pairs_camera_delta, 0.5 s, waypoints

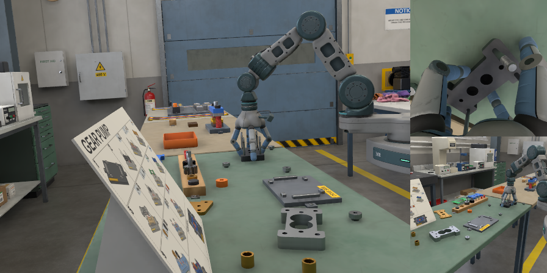R 173 58 1525, 6 99 16, -100 6 4, 50, tips 0 -34 156, 103 0 153, 0 36 157, -103 0 153. Base. Camera 1177, -6 -99 -16

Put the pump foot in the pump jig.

position x=+8 y=-17 z=-74 rotation rx=-0.1 ry=-1.0 rz=-0.1 grip=-15 thumb thumb_x=+0 thumb_y=+40 thumb_z=-24 index index_x=-5 index_y=+0 index_z=+2 middle middle_x=+0 middle_y=-57 middle_z=-46 ring ring_x=+5 ring_y=+0 ring_z=+2
